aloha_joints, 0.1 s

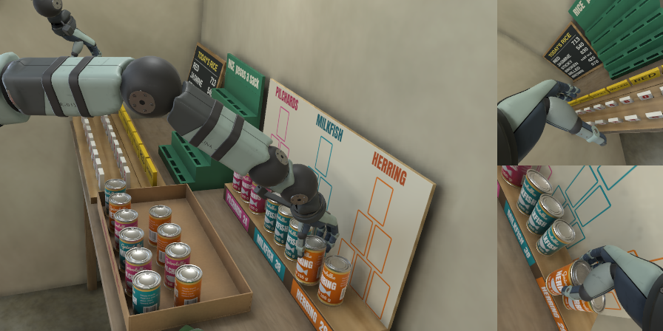R joints 125 60 -14 57 -14 -26 -46, 477 -658 136, -1 -1 -100, 99 -16 -1, 45, tips 13 10 105, 18 67 105, 3 69 105, -10 64 102. L joints 144 29 42 110 48 -2 -15, 538 176 307, 0 0 -100, -100 0 0, 81, tips 13 10 103, 18 -89 104, 3 -89 105, -11 -90 102. Torso joints 778. Base. Camera -260 -990 669, 75 52 -42, 61 -79 11
[2.515, 0.509, 0.725, 1.919, 0.834, -0.029, -0.263, 1.00, 0.013, 0.010, 0.103, 0.018, -0.089, 0.104, 0.003, -0.089, 0.105, -0.011, -0.090, 0.102, 2.175, 1.051, -0.243, 0.990, -0.241, -0.462, -0.795, 0.56, 0.013, 0.010, 0.105, 0.018, 0.067, 0.105, 0.003, 0.069, 0.105, -0.010, 0.064, 0.102, 0.778, 0.000, 0.000, 0.000]

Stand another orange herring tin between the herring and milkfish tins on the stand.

[2.515, 0.510, 0.725, 1.920, 0.834, -0.028, -0.263, 1.00, 0.013, 0.010, 0.103, 0.018, -0.089, 0.104, 0.003, -0.089, 0.105, -0.011, -0.090, 0.102, 2.179, 1.050, -0.245, 0.991, -0.241, -0.462, -0.795, 0.38, 0.012, 0.034, 0.100, 0.018, 0.054, 0.103, 0.004, 0.060, 0.103, -0.009, 0.061, 0.102, 0.778, 0.000, 0.000, 0.000]
